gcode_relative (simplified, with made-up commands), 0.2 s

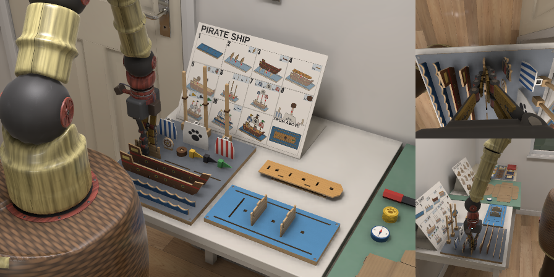R 523 275 29, 0 0 -100, 98 20 0, 3. Base. Camera -508 -922 1207, 59 55 -59, 67 -74 -2

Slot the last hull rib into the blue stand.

G91 G1 X0.2 Y-0.2 Z2.0 A0.0 B0.0 C0.0 S0.0
